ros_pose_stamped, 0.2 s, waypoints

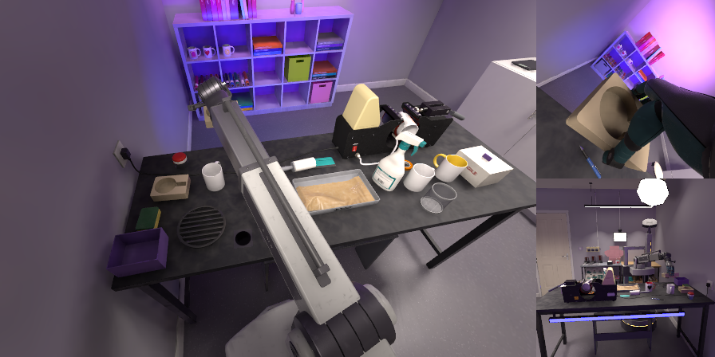R 852 68 257, 21 -20 -96, 97 -8 23, 93, tips 15 -15 119, 22 108 117, 4 107 121, -12 105 120, -28 100 100. Base. Camera 29 147 757, 63 -21 -75, -32 -95 0
pose: {position: {x: 0.8518, y: 0.0678, z: 0.2570}, orientation: {x: 0.735, y: 0.662, z: 0.010, w: 0.146}}
gripper: {position: 0.0931}
thumb: {thumb_x: 0.0149, thumb_y: -0.0150, thumb_z: 0.1192}
index: {index_x: 0.0215, index_y: 0.1084, index_z: 0.1170}
middle: {middle_x: 0.0039, middle_y: 0.1070, middle_z: 0.1214}
ring: {ring_x: -0.0121, ring_y: 0.1049, ring_z: 0.1197}
little: {little_x: -0.0281, little_y: 0.0996, little_z: 0.0995}
base: {forward: 0.0000, left: 0.0000, turn_left: 0.000}

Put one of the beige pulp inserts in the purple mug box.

pose: {position: {x: 0.8631, y: 0.0866, z: 0.2017}, orientation: {x: 0.776, y: 0.621, z: -0.020, w: 0.109}}
gripper: {position: 0.0924}
thumb: {thumb_x: 0.0137, thumb_y: -0.0105, thumb_z: 0.1202}
index: {index_x: 0.0211, index_y: 0.1015, index_z: 0.1199}
ring: {ring_x: -0.0117, ring_y: 0.1020, ring_z: 0.1207}
little: {little_x: -0.0281, little_y: 0.0997, little_z: 0.0997}
